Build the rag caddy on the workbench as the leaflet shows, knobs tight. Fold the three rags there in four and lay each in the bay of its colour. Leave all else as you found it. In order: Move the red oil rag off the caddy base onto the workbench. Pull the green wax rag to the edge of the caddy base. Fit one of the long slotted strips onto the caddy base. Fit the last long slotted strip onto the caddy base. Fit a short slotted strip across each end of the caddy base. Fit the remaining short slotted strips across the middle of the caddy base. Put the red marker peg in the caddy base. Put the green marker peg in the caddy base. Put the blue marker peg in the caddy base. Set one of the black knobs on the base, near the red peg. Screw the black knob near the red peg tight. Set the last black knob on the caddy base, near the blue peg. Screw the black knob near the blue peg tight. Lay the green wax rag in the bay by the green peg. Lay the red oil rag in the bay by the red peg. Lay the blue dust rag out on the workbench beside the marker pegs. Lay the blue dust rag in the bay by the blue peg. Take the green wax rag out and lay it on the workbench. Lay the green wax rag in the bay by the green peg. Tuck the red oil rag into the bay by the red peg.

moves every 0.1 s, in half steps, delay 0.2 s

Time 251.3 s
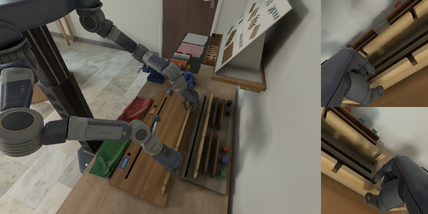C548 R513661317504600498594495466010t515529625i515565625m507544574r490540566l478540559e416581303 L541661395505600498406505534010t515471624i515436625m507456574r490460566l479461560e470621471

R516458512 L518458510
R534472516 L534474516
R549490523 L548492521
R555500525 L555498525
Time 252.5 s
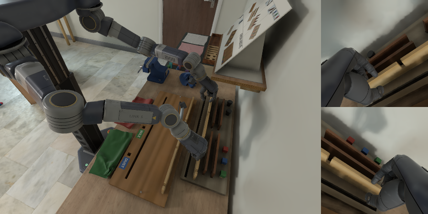C548 R540652328504600499594496466010t515529625i515565625m507544574r490540566l478540559e439581325 L569652406504600498406505534010t515471624i515435625m507456574r490460566l479461560e480606465

R506520505 L506518505
R494512500 L496512502
R494502500
hold
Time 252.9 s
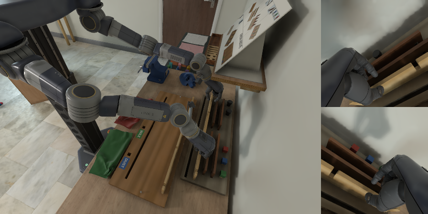C548 R546656331504600498594496466010t515529625i515565625m507544574r490540566l478540559e443585332 L574656409504600498406505534010t515471624i515435625m506456574r490460566l479461560e481604462

hold
R496506502 L497506500
R496514502 L497514500
R494516500 L497516500
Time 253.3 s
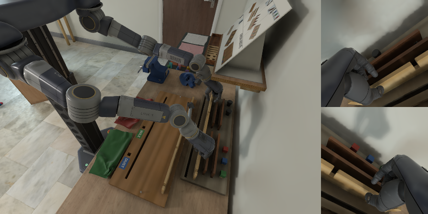C548 R546656331504600498594495466010t515529625i515565625m507544574r490540566l478540559e443586332 L574656409505600498406505534010t515471624i515435625m507456574r490460566l479461560e481604462

R494514500 L496514502
L496508502
hold
hold
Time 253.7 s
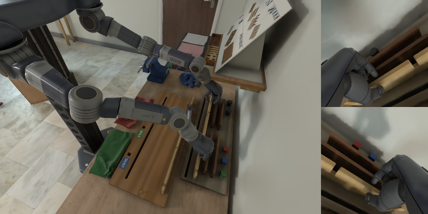C548 R546660331504600498594495466010t515529625i515565625m507544574r490540566l478540559e443587333 L575660409505600498406505534010t515471624i515435625m507456574r490460566l479461560e481605461

hold
hold
R493498502 L494496500
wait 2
L494498500
